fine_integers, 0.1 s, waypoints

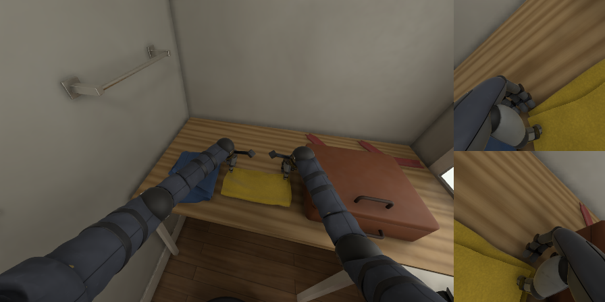R 673 -216 833, -10 1 -100, 99 -12 -10, 30, tips 15 25 125, 24 69 125, 6 69 125, -10 40 66, -21 39 59. L 690 36 833, -9 1 -100, -99 12 9, 29, tips 15 -25 124, 21 -69 125, 4 -69 125, -13 -70 122, -28 -72 109. Base. Head 6 43. Camera 133 8 1464, 73 7 -68, 10 -100 0
67272,-21619,83331,-23015,-20330,1026,2953,1485,2473,12458,2381,6949,12540,643,6903,12526,-982,4045,6627,-2150,3914,5921,69033,3617,83258,20352,-23058,-1072,2935,1501,-2474,12447,2095,-6899,12543,390,-6919,12520,-1280,-7004,12159,-2756,-7172,10937,0,0,0,977,7520

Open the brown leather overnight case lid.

68745,-21788,83515,-23583,-20840,-43,3499,1493,2346,12461,2367,7066,12537,643,7203,12526,-984,4046,6642,-2082,3955,5878,70266,3422,83476,20775,-23546,81,3530,1501,-2174,12447,2095,-7199,12543,390,-7219,12520,-1278,-7154,12157,-2756,-7472,10937,-17,1,-4,975,7609
